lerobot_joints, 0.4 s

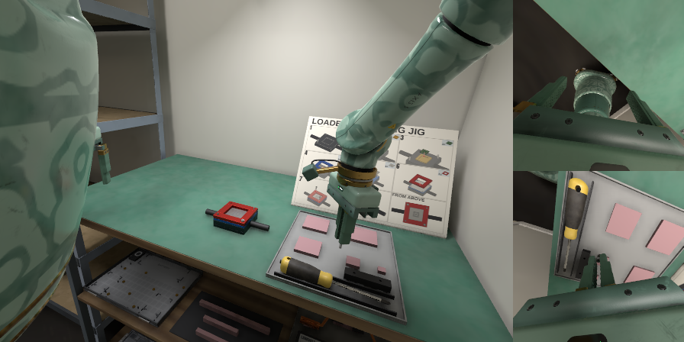R joints 4 92 -52 100 93 -46 -68, 233 -540 899, -1 1 -100, 100 4 -1, 8. L joints 47 14 -64 92 89 -123 106, 408 45 952, 0 0 -100, 0 -100 0, 110. Torso joints 465. Base. Camera -174 -303 1190, 93 -12 -35, -11 -99 5
{"right_j1.pos": 3.6, "right_j2.pos": 91.8, "right_j3.pos": -52.3, "right_j4.pos": 99.9, "right_j5.pos": 93.4, "right_j6.pos": -46.2, "right_j7.pos": -67.6, "right_grip.pos": 7, "left_j1.pos": 46.7, "left_j2.pos": 14.1, "left_j3.pos": -64.5, "left_j4.pos": 91.5, "left_j5.pos": 88.5, "left_j6.pos": -123.4, "left_j7.pos": 106.2, "left_grip.pos": 100, "t1.pos": 465.2, "forward.pos": 0.0, "left.pos": 0.0, "turn_left.pos": 0.0}

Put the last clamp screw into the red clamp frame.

{"right_j1.pos": 12.5, "right_j2.pos": 78.6, "right_j3.pos": -46.2, "right_j4.pos": 101.1, "right_j5.pos": 88.0, "right_j6.pos": -67.9, "right_j7.pos": -84.0, "right_grip.pos": 0, "left_j1.pos": 46.7, "left_j2.pos": 14.2, "left_j3.pos": -64.5, "left_j4.pos": 91.6, "left_j5.pos": 88.5, "left_j6.pos": -123.3, "left_j7.pos": 106.1, "left_grip.pos": 100, "t1.pos": 465.2, "forward.pos": 0.0, "left.pos": 0.0, "turn_left.pos": 0.0}
